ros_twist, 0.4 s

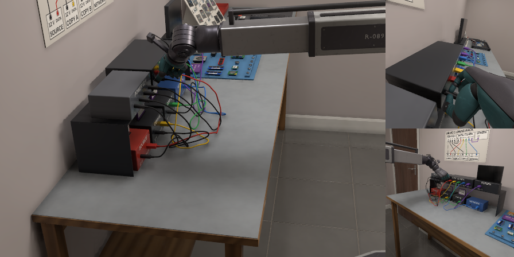R 847 99 191, 52 13 -85, 20 -98 -3, 0, tips 17 38 104, 19 58 104, 7 32 69, -8 28 63, -17 31 56. Base. Camera 124 1388 777, 38 -80 -46, -91 -41 -4

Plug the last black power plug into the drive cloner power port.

twist: {linear: {x: 0.000, y: 0.000, z: 0.000}, angular: {x: 0.00, y: 0.00, z: 0.00}}
gripper: {position: 0.000}
thumb: {thumb_x: -0.008, thumb_y: -0.032, thumb_z: 0.026}
index: {index_x: -0.010, index_y: 0.032, index_z: 0.027}
middle: {middle_x: 0.000, middle_y: 0.000, middle_z: 0.000}
ring: {ring_x: 0.000, ring_y: 0.000, ring_z: 0.000}
little: {little_x: 0.000, little_y: 0.000, little_z: 0.000}
cmd_vel: {linear: {x: 0.000, y: 0.000}, angular: {z: 0.000}}
